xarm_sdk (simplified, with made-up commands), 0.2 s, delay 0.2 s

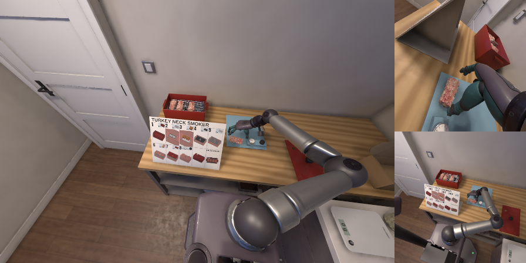R 553 -40 80, 0 1 -100, 20 98 1, 96, tips 15 -11 123, 24 105 125, 7 105 125, -10 40 66, -21 39 60. Base. Camera 16 162 792, 60 8 -80, 13 -99 0
arm.set_servo_cartesian([553.5, -39.6, 80.1, 179.7, 0.1, 168.7])
arm.set_gripper_position(850)
arm.move_thumb(15.1, -11.2, 123.0)
arm.move_index(24.0, 104.7, 124.7)
arm.move_middle(6.6, 105.2, 125.3)
arm.move_ring(-9.7, 40.2, 66.2)
arm.move_little(-21.4, 39.1, 59.6)
base.move(0.0, 0.0, 0.0)

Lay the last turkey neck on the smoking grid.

arm.set_servo_cartesian([551.8, -39.4, 38.9, 179.6, 0.2, 168.6])
arm.move_thumb(15.2, -11.2, 123.3)
arm.move_index(24.1, 104.7, 124.8)
arm.move_middle(6.5, 105.4, 125.3)
arm.move_ring(-9.7, 40.2, 66.3)
arm.move_little(-21.0, 39.1, 59.4)
